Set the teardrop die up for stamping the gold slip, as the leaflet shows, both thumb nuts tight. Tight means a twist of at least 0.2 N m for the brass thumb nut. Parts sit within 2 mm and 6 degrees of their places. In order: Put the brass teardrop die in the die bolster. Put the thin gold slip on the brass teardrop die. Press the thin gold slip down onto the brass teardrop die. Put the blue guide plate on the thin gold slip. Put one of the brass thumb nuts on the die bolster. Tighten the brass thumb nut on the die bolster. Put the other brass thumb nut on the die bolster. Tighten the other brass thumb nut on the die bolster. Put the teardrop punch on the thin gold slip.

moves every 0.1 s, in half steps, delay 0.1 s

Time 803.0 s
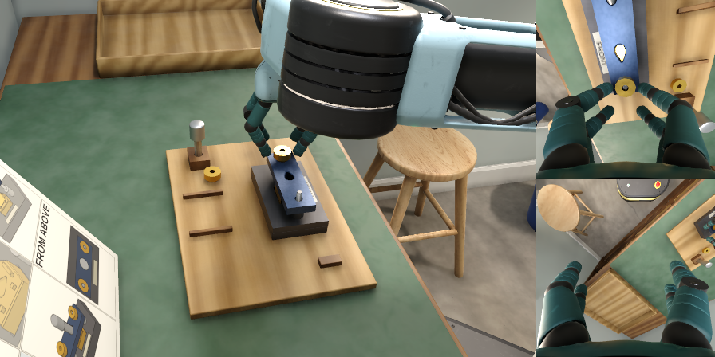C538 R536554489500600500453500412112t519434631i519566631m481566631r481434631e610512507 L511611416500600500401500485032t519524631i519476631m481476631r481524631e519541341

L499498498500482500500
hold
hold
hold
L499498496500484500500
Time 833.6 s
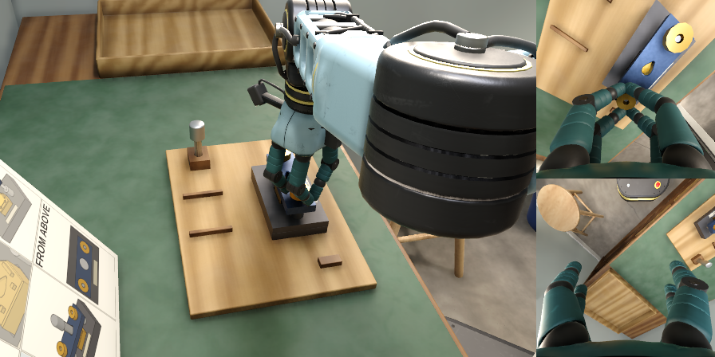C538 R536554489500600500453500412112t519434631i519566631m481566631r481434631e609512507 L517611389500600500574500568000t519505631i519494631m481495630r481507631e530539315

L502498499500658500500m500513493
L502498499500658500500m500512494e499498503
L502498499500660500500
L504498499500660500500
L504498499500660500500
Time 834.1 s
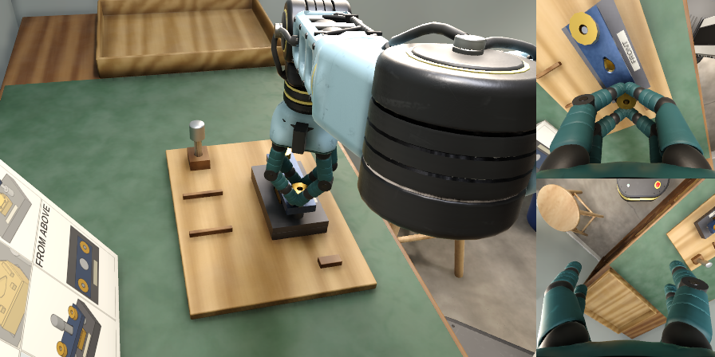C538 R536554489500600500453500412112t519434631i519566631m481566631r481434631e610512507 L517611389500600500594500465000t519505630i519494630m481497629r481505630e530539315

L504498499498658501500e497496505
L504498499498658501500
L502498499500658500500i500516492
L502498499500660500500
L501498497500660500500e500500500
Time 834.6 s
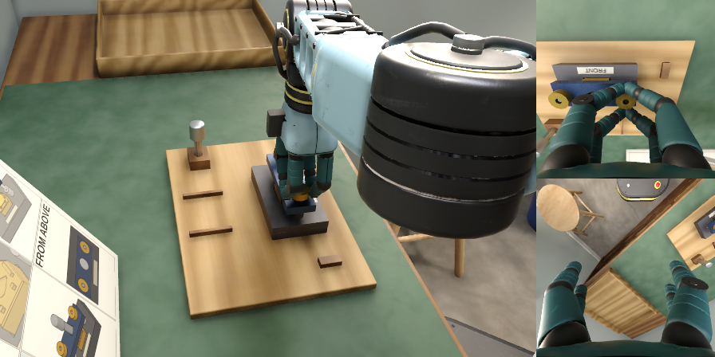C538 R536554489500600500453500412112t519434631i519566631m481566631r481434631e610512507 L517611389500600500511500401000t519504630i519493631m481497630r481504630e530539315

L501498497500660500500
L501498497498658501500
L502498499498658501500t499494497e496498508
L502500499498658501500
L502498499500660500500
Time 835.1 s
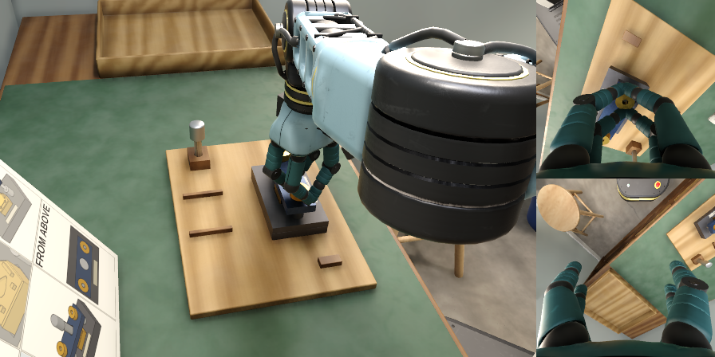C538 R536554489500600500453500412112t519434631i519566631m481566631r481434631e610512507 L517611389500600500417500445000t520501629i519495630m481497630r481503629e530540315

L501498497500660500500e500498500
L501498497500660500500
L501498497500658500500i500514493
L501498497500658500500t499498499i500509495m500506496r500492496e499498503
L501498497500642500500t499507501i500498499m500496500r500502500
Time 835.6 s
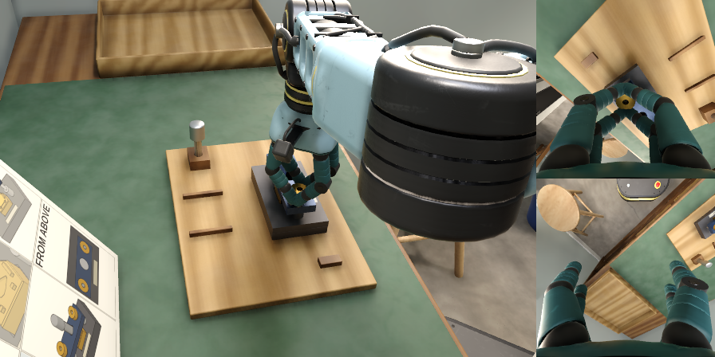C538 R536554489500600500453500412112t519434631i519566631m481566631r481434631e610512507 L517611389500600500413500550000t519502629i519495630m481497629r481504630e530540315

L500498500500562500500t499512502i500491501m500489502r500509501
L500498500501466502500t499512502i500489501m500487502r500511501
L500498500501390502500t500510501i500489501m500487502r500511501e499500503
L502500499501356502500t500504500i500494501m500491501r500508501
L502500499500344500500t501500500i500499500m500498500r500502500e499496503
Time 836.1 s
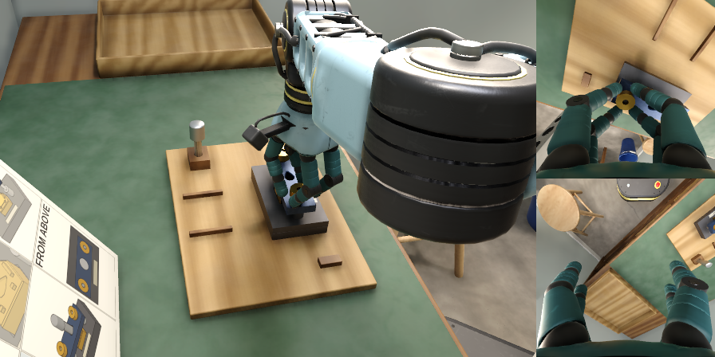C538 R536554489500600500453500412112t519434631i519566631m481566631r481434631e610512507 L517611389500600500432500573013t518515631i519486631m481486631r481514631e530540315

L502500499500342500500t500498500i500501500m500502500r500499500
L502498499500342500500
L502498499500342500500e499498503
L502498499500342500500
L503498501500342500500
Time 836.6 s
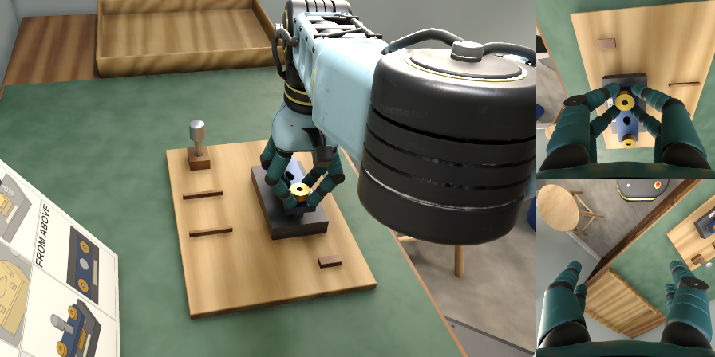C538 R536554489500600500453500412112t519434631i519566631m481566631r481434631e609512507 L517611389500600500404500474013t519514631i519485631m481485631r481515631e530540315

L503500501500342500500e497498505
L503500501500340500500
L502500499500340500500e500494500
L502498499501340502500
L502498499501342502500
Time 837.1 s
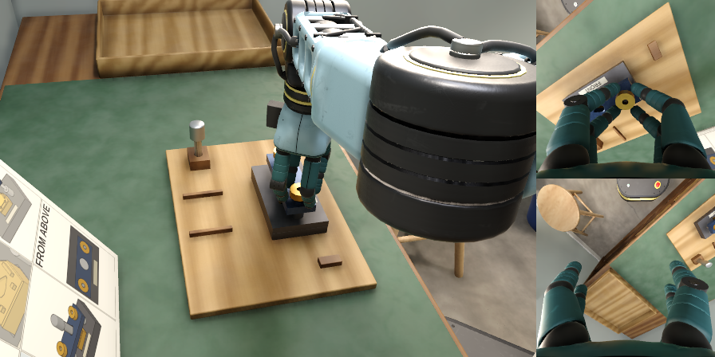C538 R536554489500600500453500412112t519434631i519566631m481566631r481434631e609512507 L517611389500600500480500402013t519514631i519485631m481485631r481515631e530539315

L504498499500342500500e500496500
L502500499500342500500
L502498499500342500500
L503498501500342500500
L503498501501342502500e499498503
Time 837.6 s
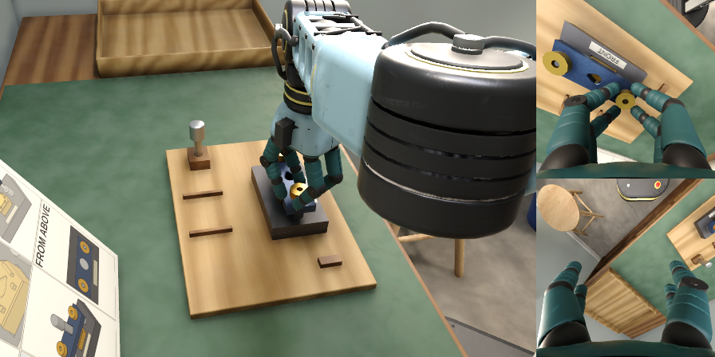C538 R536554489500600500453500412112t519434631i519566631m481566631r481434631e609512507 L517611389500600499578500438013t519514631i519485631m481485631r481515631e530539316

L502500499501342502500
L502500499501342502500
L502500499500340500500e500494500
L502498499500340500500t500496500i500504500m500505500r500496500
L502498499500342500500
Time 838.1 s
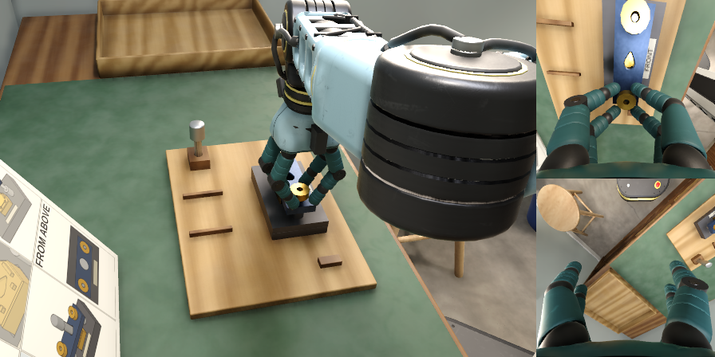C538 R536554489500600500453500412112t519434631i519566631m481566631r481434631e610512507 L517611389500600500591500541013t519514631i519485631m481485631r481515631e530539315

L502498499501350502500t500496500i500504500m500505500r500496500
L504498499501390502500t500496500i500504500m500505500r500496500
Lt500496500i500504500m500505500r500496500
L503498501500476500500t500495500i500504500m500505500r500501500
Li500504500
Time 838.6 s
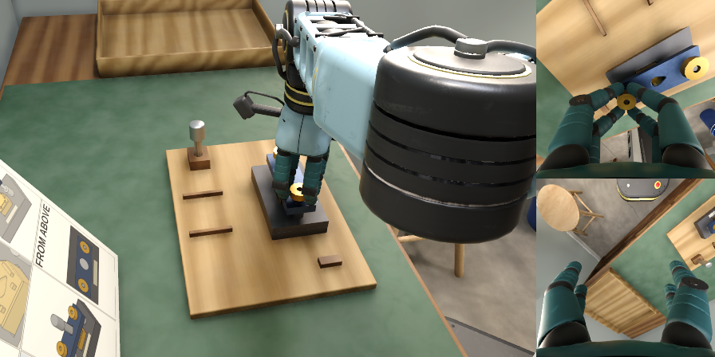C538 R536554489500600500453500412112t519434631i519566631m481566631r481434631e610512507 L517611389500600500524500597002t519509631i519491631m481492631r481509631e530539315

Lt500498499i500501500m500502499r500498500
L502500499t500495497i500506497m500508496r500491497
Lt500492496i500512494m500514493r500486494
Lt500491496i500512494m500514493r500486494
L502500499t500493497i500509496m500511495r500490496
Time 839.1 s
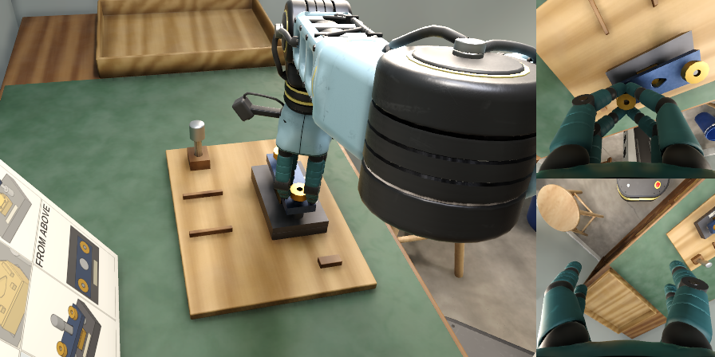C538 R536554489500600500453500412112t519434631i519566631m481566631r481434631e609512507 L517611389500600500522500598000t519506631i519494630m481495631r481507630e530539315

Li500509496
Lr500490495
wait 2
L502500499500548500500e499494503
L502500499500598500500
L502500499500638500500
L502500499500652500500t499493497i500511495m500512494r500488495e499498503
L502500499500656500500t499492496i500513494m500514493r500486494
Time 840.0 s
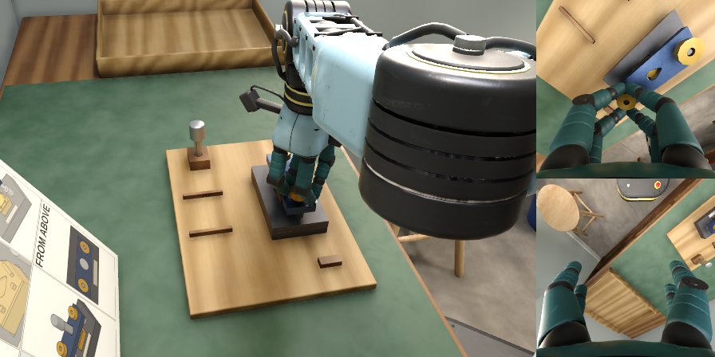C538 R536554489500600500453500412112t519434631i519566631m481566631r481434631e609512507 L517611389500600500558500581000t519505630i519494630m481496631r481507630e530539315

L502500499500658500500t499491496i500515493m500515492r500485493
L502500499500660500500e499496503
L504500499500660500500
L503500497500660500500
L503500497500658500500
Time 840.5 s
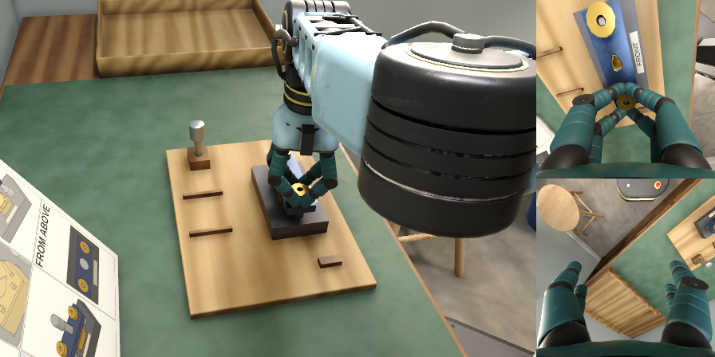C538 R536554489500600500453500412112t519434631i519566631m481566631r481434631e610512507 L517611389500600500599500486000t519505630i519494631m481496631r481507630e530539315

L501500497500658500500m500515492e499500503
L501500497500658500500i500515492
L501500497500658500500
L501500497498658501500
L501500497498660501500e497496505
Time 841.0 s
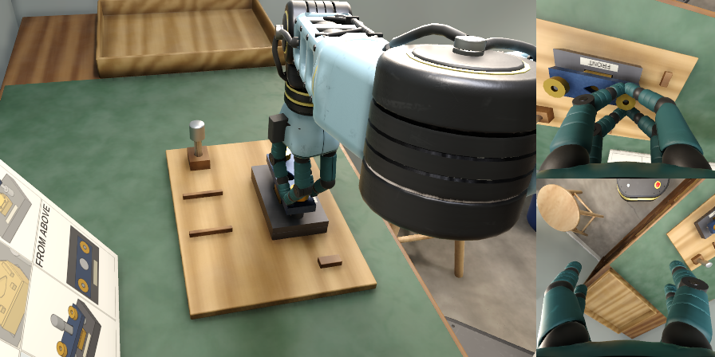C538 R536554489500600500453500412112t519434631i519566631m481566631r481434631e610512507 L517611389500600500533500405000t519504630i519493631m481496631r481507630e530539315

L501500497498660501500
L501500497500660500500
L501500497500658500500
L501500497500658500500t500491496e499500503
L501500497500658500500
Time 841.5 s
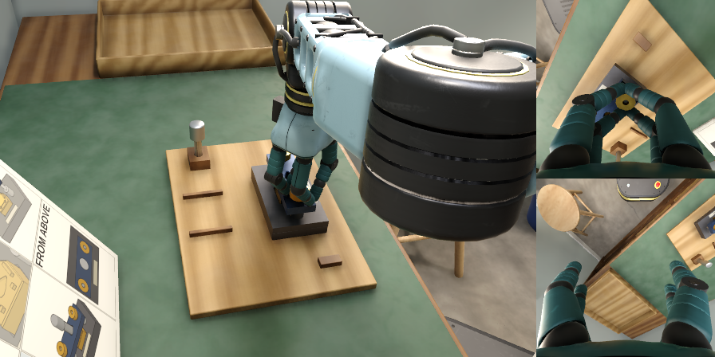C538 R536554489500600500453500412112t519434631i519566631m481566631r481434631e610512507 L517611389500600500430500428000t519504630i519493631m481496631r481507630e530540315

L501500497498658501500
L501500497498658501500r500485493
L501500497500658500500e499498503
L499500498500660500500
L499500498500660500500t499496497i500510495m500509495r500490495
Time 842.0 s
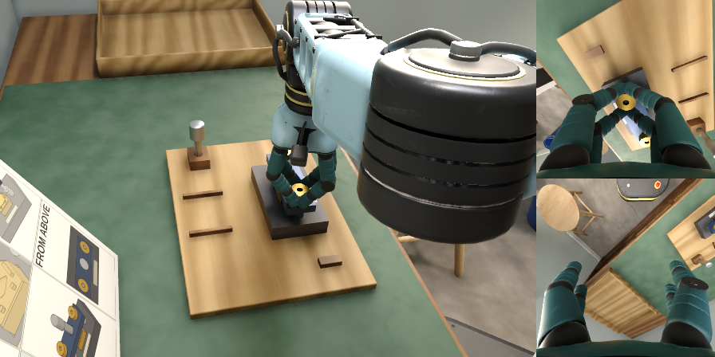C538 R536554489500600500453500412112t519434631i519566631m481566631r481434631e610512507 L517612389500600500404500529000t519504630i519493631m481496631r481507630e530540315

L499500498500644500500t499504500i500500499m500498499r500500499
L499500498500564500500t500509500i500493500m500490500r500507500e499498503
L499500498501472502500t500508501i500492501r500507501
L501498497501400502500t500507501i500492501m500490501r500507501
L502498499501366502500t500503501i500496501m500493501e500498500
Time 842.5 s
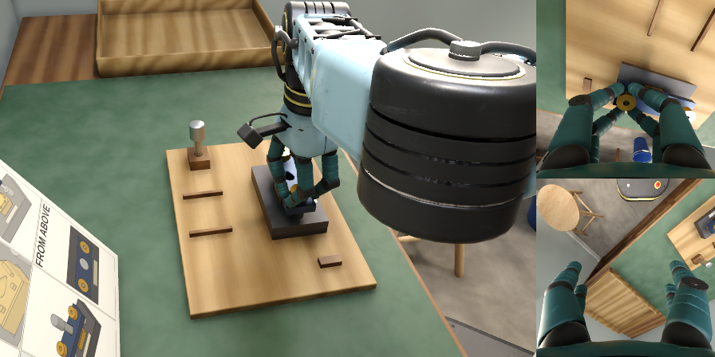C538 R536554489500600500453500412112t519434631i519566631m481566631r481434631e609512507 L517612389500600499446501584007t519512630i519489630m481490630r481512630e530540315

L502498499500356500500i500499500m500498500r500502500
L503498501500354500500r500499500
L503498501500354500500r500499500e497496505
L503500501500354500500m500501500
L502500499500354500500
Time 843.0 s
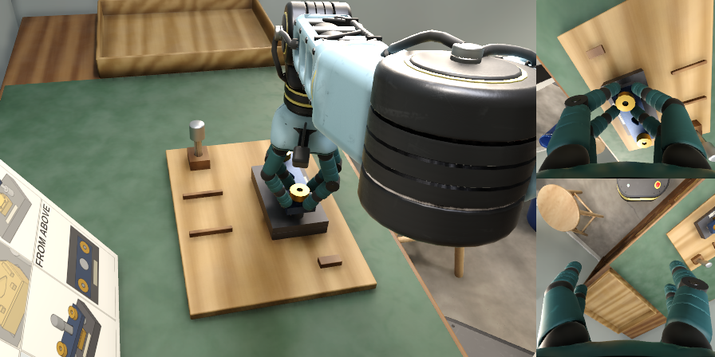C538 R536554489500600500453500412112t519434631i519566631m481566631r481434631e609512507 L517612389500600500400500504014t519515631i519486631m481484631r481515631e530540315

L502500499500352500500e499496503
L502498499500352500500
L502498499500352500500
L502498499500354500500
L502498499500354500500e500498500
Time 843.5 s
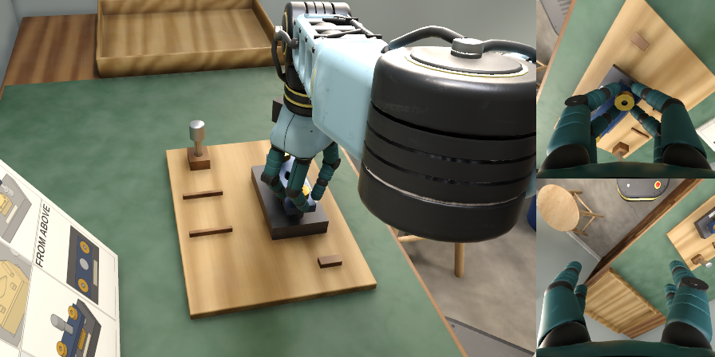C538 R536554489500600500453500412112t519434631i519566631m481566631r481434631e610512507 L517612389500600500444500417014t519515631i519486631m481485631r481514631e530539315

L502498499500354500500
L503498501500354500500t500494500i500505500m500504500r500495500
L503500501500354500500e497496505
L503500501500360500500t500494500i500505500m500505500r500495500
L502500499501398502500t500494500i500505500m500505500r500495500
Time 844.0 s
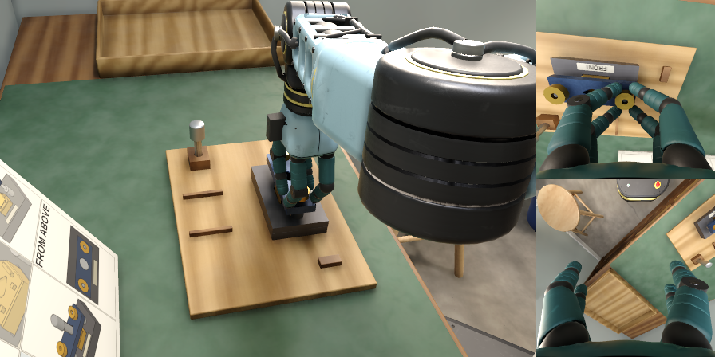C538 R536554489500600500453500412112t519434631i519566631m481566631r481434631e610512507 L517612389500600500541500409006t519511632i519489631m481488631r481511631e530540315

L502498499501442502500i500504500m500505500r500495500
Lt500496499i500499500m500505500r500495500
L499500498500494500500t500496498i500503499m500503499r500497499
Lt500492496i500509496m500508496r500492496
Lt500490495i500515493m500513493r500487493
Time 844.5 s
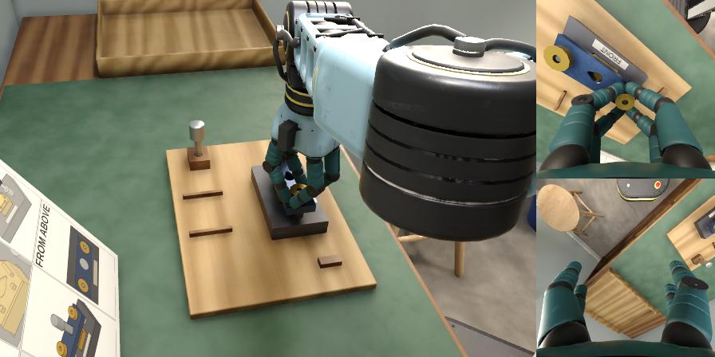C538 R536554489500600500453500412112t519434631i519566631m481566631r481434631e609512507 L517612389500600500577500436000t519506632i519492631m481492632r481507632e530539315

Lt499488495i500517492m500516492r500484492
L501498497500526500500t499488494r500485492
L501498497500572500500
L501498497500616500500e500498500
L501498497500642500500
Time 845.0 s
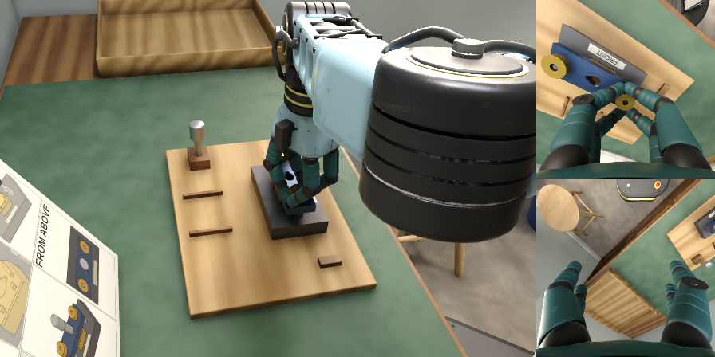C538 R536554489500600500453500412112t519434631i519566631m481566631r481434631e609512507 L517612389500600500563500422000t519504631i519493631m481494630r481505631e530540315

L501498497500652500500
L499498498500656500500e499496503
L499498498500656500500
L499498498500656500500
L502498499498656501500
